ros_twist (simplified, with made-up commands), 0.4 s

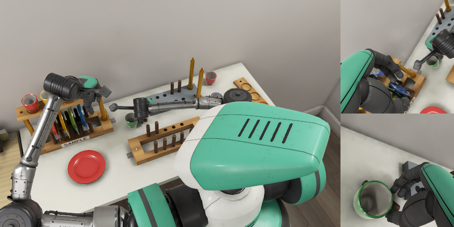R 567 58 866, 0 0 -100, 91 -42 0, 28, tips 15 25 125, 23 68 126, 6 68 125, -10 40 66, -21 39 60. L 457 241 1162, -1 -1 -100, -87 50 0, 34, tips 15 -22 124, 24 -71 125, 7 -71 126, -9 -40 66, -22 -39 59. Base. Camera -208 277 1946, 55 -25 -80, -39 -92 2

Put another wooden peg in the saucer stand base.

right_twist: {linear: {x: -0.001, y: -0.001, z: -0.032}, angular: {x: 0.00, y: 0.00, z: 0.00}}
right_gripper: {position: 0.028}
right_thumb: {thumb_x: 0.000, thumb_y: 0.000, thumb_z: 0.000}
right_index: {index_x: 0.000, index_y: 0.000, index_z: 0.000}
right_middle: {middle_x: 0.000, middle_y: 0.000, middle_z: 0.000}
right_ring: {ring_x: 0.000, ring_y: 0.000, ring_z: 0.000}
right_little: {little_x: 0.000, little_y: 0.000, little_z: 0.000}
left_twist: {linear: {x: 0.000, y: 0.000, z: 0.000}, angular: {x: 0.00, y: 0.00, z: 0.00}}
left_gripper: {position: 0.034}
left_thumb: {thumb_x: 0.000, thumb_y: 0.000, thumb_z: 0.000}
left_index: {index_x: 0.000, index_y: 0.000, index_z: 0.000}
left_middle: {middle_x: 0.000, middle_y: 0.000, middle_z: 0.000}
left_ring: {ring_x: 0.000, ring_y: 0.000, ring_z: 0.000}
left_little: {little_x: 0.000, little_y: 0.000, little_z: 0.000}
cmd_vel: {linear: {x: 0.000, y: 0.000}, angular: {z: 0.000}}
